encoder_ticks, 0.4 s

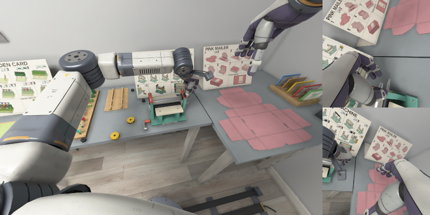R joints 123 42 -80 109 -90 98 -113, 479 -141 405, 0 0 -100, 100 0 0, 96, tips 15 -12 123, 21 106 124, 4 106 125, -13 107 122, -28 104 102. L joints 96 21 -93 90 69 -64 50, 611 -25 168, 0 1 -100, -90 44 0, 28, tips 19 -23 125, 24 -65 125, 6 -68 125, -10 -40 66, -21 -39 59. Torso joints 628. Base. Camera 126 14 540, 67 16 -72, 23 -97 0
3450,2523,1142,3289,1023,3167,764,96,15,-12,123,21,106,124,4,106,125,-13,107,122,-28,104,102,3145,2287,992,3074,2830,1324,2614,28,19,-23,125,24,-65,125,6,-68,125,-10,-40,66,-21,-39,59,628,0,0,2048

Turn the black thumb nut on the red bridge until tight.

3451,2531,1144,3295,1025,3167,763,96,15,-12,123,21,106,124,4,106,125,-13,107,122,-28,104,102,3164,2343,978,3185,2813,1310,2672,26,14,-27,124,24,-67,125,6,-68,125,-10,-40,66,-21,-39,59,627,0,0,2049
